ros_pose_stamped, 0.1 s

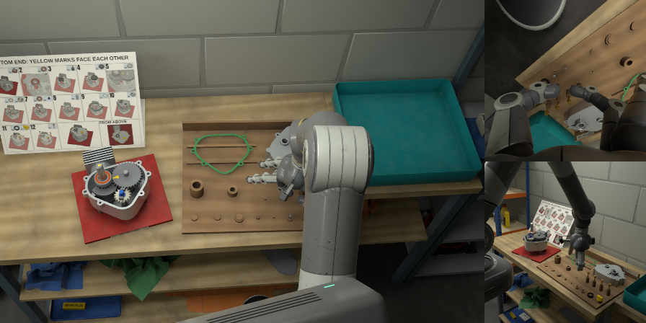R 515 -108 138, -1 0 -100, 73 68 0, 15, tips 0 -20 158, 30 125 156, 0 18 160, -30 125 156. Base. Camera -160 240 1441, 52 -15 -84, -21 -98 4
pose: {position: {x: 0.5154, y: -0.1085, z: 0.1382}, orientation: {x: -0.398, y: -0.917, z: 0.001, w: 0.003}}
gripper: {position: 0.0146}
thumb: {thumb_x: 0.0000, thumb_y: -0.0202, thumb_z: 0.1577}
index: {index_x: 0.0303, index_y: 0.1251, index_z: 0.1564}
middle: {middle_x: 0.0000, middle_y: 0.0177, middle_z: 0.1597}
ring: {ring_x: -0.0303, ring_y: 0.1250, ring_z: 0.1565}
base: {forward: 0.0000, left: 0.0000, turn_left: 0.000}

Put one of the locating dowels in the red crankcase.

pose: {position: {x: 0.5155, y: -0.1081, z: 0.1135}, orientation: {x: -0.398, y: -0.917, z: 0.001, w: 0.001}}
gripper: {position: 0.0147}
thumb: {thumb_x: 0.0000, thumb_y: -0.0202, thumb_z: 0.1576}
index: {index_x: 0.0303, index_y: 0.1252, index_z: 0.1563}
middle: {middle_x: 0.0000, middle_y: 0.0179, middle_z: 0.1595}
ring: {ring_x: -0.0303, ring_y: 0.1251, ring_z: 0.1568}
